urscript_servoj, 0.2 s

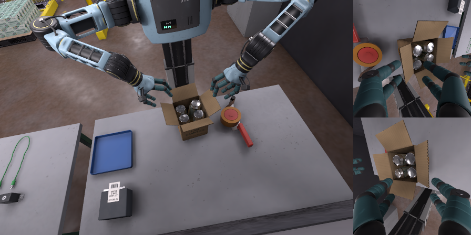R joints 105 68 -113 126 -72 55 -40, 386 -134 288, 1 50 -87, -1 -87 -50, 76, tips 19 -46 131, 19 46 131, -19 47 131, -19 -46 131. L joints 101 60 -110 118 -70 55 -41, 418 117 279, 0 -50 -87, -1 -87 50, 43, tips 19 30 131, 19 -30 131, -19 -30 131, -19 30 131. Torso joints 872. Base. Camera 839 -77 817, -53 -1 -85, 16 98 -11
servoj([1.8395, 1.1882, -1.9698, 2.2054, -1.2527, 0.9601, -0.6940]) # right
rq_move(81) # right
set_thumb([0.019, -0.046, 0.131]) # right
set_index([0.019, 0.046, 0.131]) # right
set_middle([-0.019, 0.047, 0.131]) # right
set_ring([-0.019, -0.046, 0.131]) # right
servoj([1.7621, 1.0462, -1.9125, 2.0557, -1.2289, 0.9529, -0.7238]) # left
rq_move(156) # left
set_thumb([0.019, 0.030, 0.131]) # left
set_index([0.019, -0.030, 0.131]) # left
set_middle([-0.019, -0.030, 0.131]) # left
set_ring([-0.019, 0.030, 0.131]) # left
set_torso([0.872])
set_base([0.000, 0.000, 0.0000])

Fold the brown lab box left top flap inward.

servoj([1.8405, 1.1865, -1.9699, 2.2056, -1.2536, 0.9615, -0.6912]) # right
rq_move(80) # right
set_thumb([0.018, -0.047, 0.131]) # right
set_index([0.019, 0.047, 0.131]) # right
servoj([1.7661, 1.0610, -1.9174, 2.0815, -1.2461, 0.9389, -0.6931]) # left
rq_move(157) # left
set_thumb([0.019, 0.029, 0.131]) # left
set_base([0.000, 0.000, -0.0002])
